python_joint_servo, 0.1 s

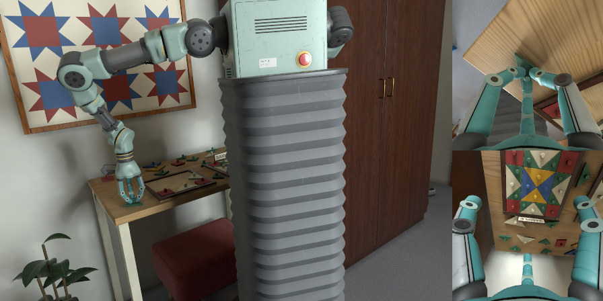R joints 55 -3 -48 78 153 157 77, 521 26 234, 0 0 -100, 0 100 0, 142, tips 0 -82 147, 71 41 147, -71 41 147. L joints 15 84 -75 104 -131 42 38, 209 512 27, 0 -1 -100, 97 25 -1, 9, tips 0 12 147, 11 -6 148, -12 -7 147. Torso joints 497. Base. Camera -905 319 462, 95 -15 -26, -18 -98 -9
right.servo_j([0.965, -0.049, -0.831, 1.354, 2.674, 2.736, 1.340])
right.gripper.move(0.142)
right.move_thumb(0.000, -0.082, 0.147)
right.move_index(0.071, 0.041, 0.147)
right.move_middle(-0.071, 0.041, 0.147)
left.servo_j([0.269, 1.462, -1.302, 1.811, -2.293, 0.739, 0.658])
left.gripper.move(0.009)
left.move_thumb(0.000, 0.012, 0.147)
left.move_index(0.011, -0.006, 0.148)
left.move_middle(-0.012, -0.007, 0.147)
torso.move(0.497)
base.move(0.000, 0.000, 0.000)

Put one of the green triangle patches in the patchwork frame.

left.servo_j([0.278, 1.500, -1.292, 1.860, -2.290, 0.762, 0.659])
left.gripper.move(0.000)
left.move_thumb(0.000, 0.005, 0.143)
left.move_index(0.001, 0.000, 0.141)
left.move_middle(-0.002, -0.001, 0.141)
